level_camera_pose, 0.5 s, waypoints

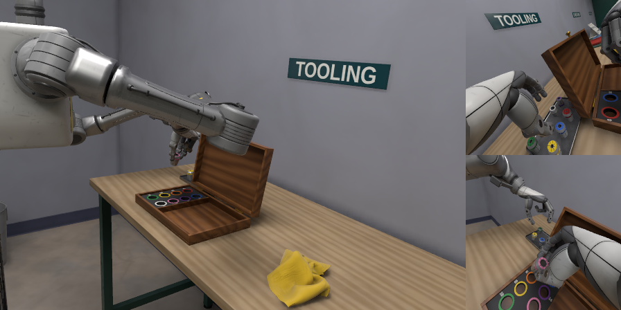R -177 357 1280, -29 94 19, 45 -4 89, 24, tips 15 29 134, 25 69 136, 7 70 135, -11 47 60. L -143 379 1495, 33 91 -24, -93 36 8, 57, tips 13 -14 133, 26 -88 135, 6 -87 135, -11 -43 71. Base. Camera 534, 2 26 97, 100 -7 0
R456589570471594519545496589024t500500500i500500500m500500500r500500500 L464595624533591476407536508057t500500500i500500500m500500500r500500500 B500500500

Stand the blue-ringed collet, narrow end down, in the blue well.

R456610557499600500542500591009t500522493i498489497m500490496 L472612622504600497401504516057
